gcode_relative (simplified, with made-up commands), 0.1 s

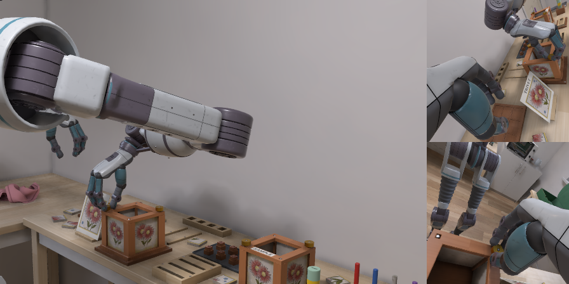R 461 -10 151, -4 2 -100, -87 49 5, 12, tips 21 43 152, 34 74 154, 8 76 154. L 569 255 265, 7 -16 -99, -41 89 -17, 36, tips 22 -30 153, 34 -87 155, 9 -86 154. Base. Camera -804 -1088 652, 86 48 -18, 49 -87 2

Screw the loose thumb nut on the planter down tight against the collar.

T1 G91 G1 X-0.3 Y-0.6 Z-0.1 A-0.1 B0.0 C-3.9 S0.1
T1 M100 (thumb) 0.8 3.6 -2.1
T1 M100 (index) -0.4 -1.8 -0.6
T1 M100 (middle) 0.0 -2.0 -1.0
T2 G91 G1 X0.0 Y0.0 Z0.0 A0.0 B0.0 C0.0 S36.4
